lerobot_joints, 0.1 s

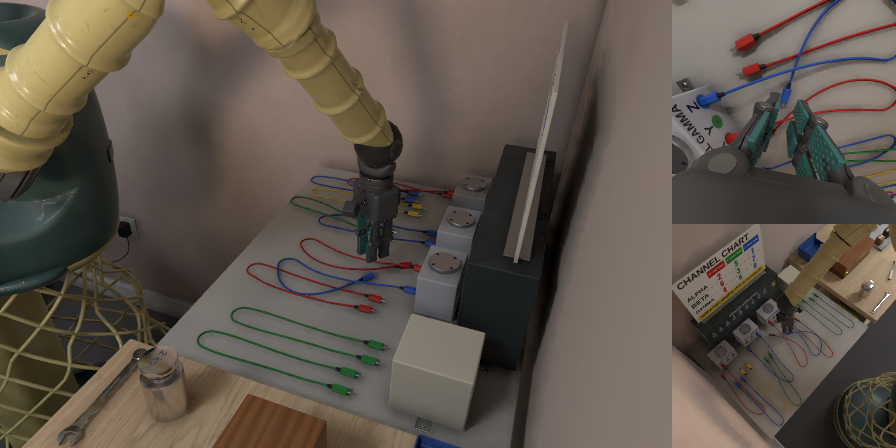R joints 138 29 14 111 -50 -41 18, 695 -296 80, 0 1 -100, -28 96 1, 20. Torso joints 637. Base. Camera 401 -1113 709, 21 81 -55, 97 -26 0
{"j1.pos": 138.4, "j2.pos": 28.6, "j3.pos": 14.4, "j4.pos": 110.6, "j5.pos": -50.4, "j6.pos": -41.2, "j7.pos": 17.8, "grip.pos": 18, "t1.pos": 636.8, "forward.pos": 0.0, "left.pos": 0.0, "turn_left.pos": 0.0}

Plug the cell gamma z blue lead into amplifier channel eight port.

{"j1.pos": 136.1, "j2.pos": 28.1, "j3.pos": 12.9, "j4.pos": 111.9, "j5.pos": -52.7, "j6.pos": -36.9, "j7.pos": 19.9, "grip.pos": 18, "t1.pos": 637.1, "forward.pos": 0.2, "left.pos": 0.0, "turn_left.pos": 0.0}
